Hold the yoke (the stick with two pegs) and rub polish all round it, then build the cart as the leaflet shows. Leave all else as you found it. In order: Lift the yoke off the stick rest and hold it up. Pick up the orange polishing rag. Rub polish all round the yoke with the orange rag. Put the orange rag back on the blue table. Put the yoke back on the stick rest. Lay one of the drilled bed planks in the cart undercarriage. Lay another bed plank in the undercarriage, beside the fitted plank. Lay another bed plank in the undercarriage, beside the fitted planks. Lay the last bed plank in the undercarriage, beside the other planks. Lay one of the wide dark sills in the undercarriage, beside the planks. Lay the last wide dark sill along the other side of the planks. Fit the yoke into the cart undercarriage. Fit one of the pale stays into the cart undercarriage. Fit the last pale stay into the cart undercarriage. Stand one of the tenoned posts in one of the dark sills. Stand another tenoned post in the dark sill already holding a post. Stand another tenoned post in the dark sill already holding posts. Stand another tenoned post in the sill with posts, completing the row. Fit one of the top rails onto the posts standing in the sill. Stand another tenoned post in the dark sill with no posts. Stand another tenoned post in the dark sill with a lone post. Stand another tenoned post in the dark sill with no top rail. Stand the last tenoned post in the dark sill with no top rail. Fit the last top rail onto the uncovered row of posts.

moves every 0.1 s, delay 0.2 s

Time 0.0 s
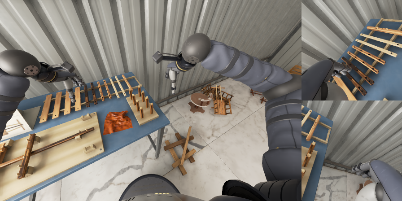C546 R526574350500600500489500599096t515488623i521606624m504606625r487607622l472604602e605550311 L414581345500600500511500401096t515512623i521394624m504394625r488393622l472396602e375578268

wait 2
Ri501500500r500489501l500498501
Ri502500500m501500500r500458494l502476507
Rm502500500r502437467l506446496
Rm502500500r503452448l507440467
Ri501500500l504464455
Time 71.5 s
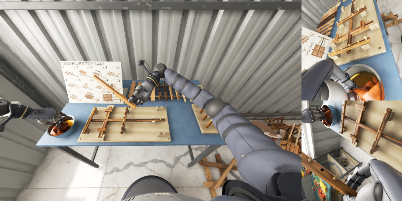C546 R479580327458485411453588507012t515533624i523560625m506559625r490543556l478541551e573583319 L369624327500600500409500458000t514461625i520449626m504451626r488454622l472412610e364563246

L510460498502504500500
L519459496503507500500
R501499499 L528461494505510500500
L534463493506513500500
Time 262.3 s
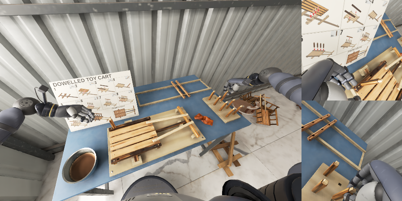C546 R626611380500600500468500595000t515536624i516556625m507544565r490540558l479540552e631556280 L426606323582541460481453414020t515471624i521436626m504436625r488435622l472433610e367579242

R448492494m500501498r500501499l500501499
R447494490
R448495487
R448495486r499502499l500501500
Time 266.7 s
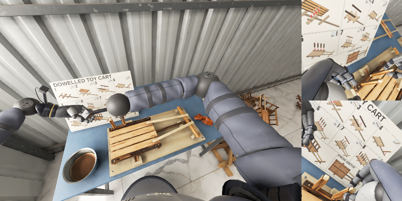C546 R465607328499600501468498595000t516537624i516556625m507545563r490543556l478542551e551557326 L426607323582541460481453414020t515471624i521436626m504436625r488435622l472433610e367579242

hold
hold
R501501500
R501498500
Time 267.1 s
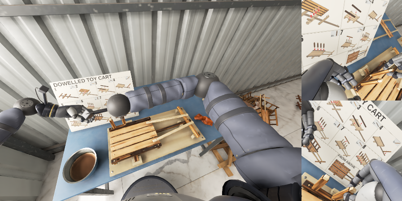C546 R465607328499600501468498595000t516536624i516556625m507545563r490543556l478542551e552557326 L426607323582541460481453414020t515471624i521436626m504436625r488435622l472433610e367579242

R500495500
R500493500
hold
hold
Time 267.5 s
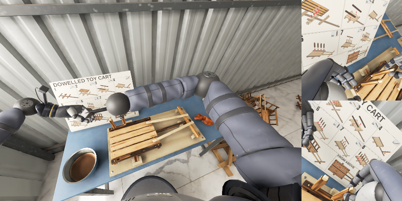C546 R465606328499600501468499595000t516536624i516556625m507545563r490543556l478542551e552556326 L426607322582541460481453414020t515471624i521436626m504436625r488435622l472433610e367579242

R500499500
hold
hold
R502502500
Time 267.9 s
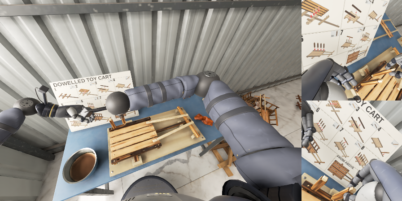C546 R465605328499600501468499595000t516536624i516556625m507545563r490543556l478542551e552556326 L426607323582541460481453414020t515471624i521436626m504436625r488435622l472433610e367579242

R503503500501500500500
hold
R501501500t500511497i502489496
R500503500
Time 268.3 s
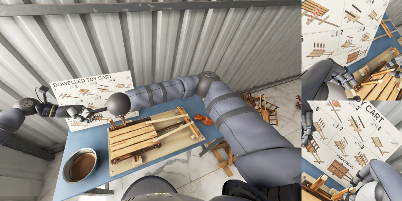C546 R466606328499600502468498595000t516536624i516556625m507545563r490543556l478542551e552556326 L426607323582541460481453414020t515471624i521436626m504436625r488435622l472433610e367579242

R500504500
R500505500
R501505500
R501505500
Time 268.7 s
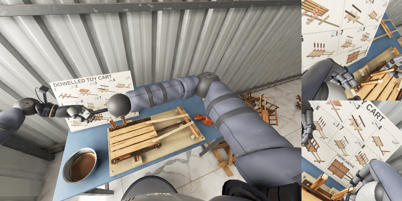C546 R466607328499600502468498595000t515536624i517556625m507545563r490543556l478542551e552557326 L426607323582541460481453414020t515471624i521436626m504436625r488435622l472433610e367579242

hold
hold
R500501500
R500497500
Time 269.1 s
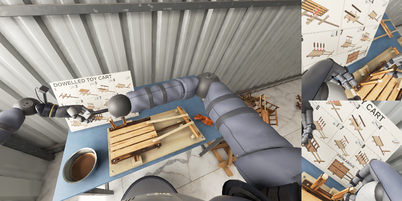C546 R466607328499600502468497595000t515536624i517556625m507545563r490543556l478542551e552558326 L426607323582541460481454414020t515471624i521436626m504436625r488435622l472433610e367579242

R500495500
R500493500
R501495499e499493500
hold
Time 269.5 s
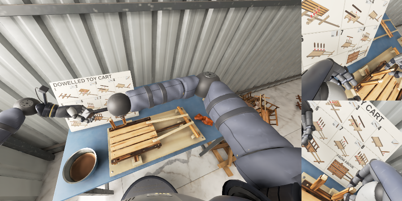C546 R466606328499600502468498595000t515536624i517556625m507545563r490543556l478542551e552557326 L426607322582541460481453414020t515471624i521436626m504436625r488435622l472433610e367579242

hold
hold
R500502500500501500500
R499504500500502500500t502512496
